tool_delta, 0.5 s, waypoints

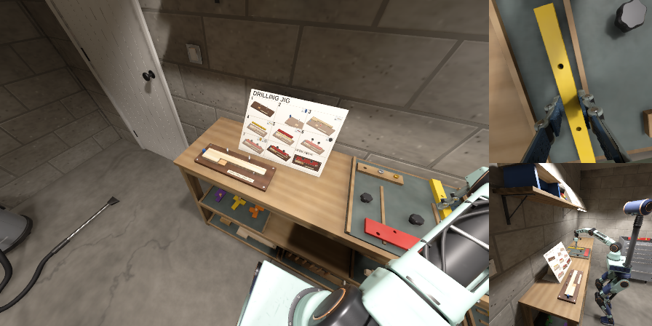R 771 568 280, 0 100 -1, -90 1 43, 29. Base. Camera 608, 0 75 66, 100 0 0

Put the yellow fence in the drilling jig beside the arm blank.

R501501478500500500489 B500500500
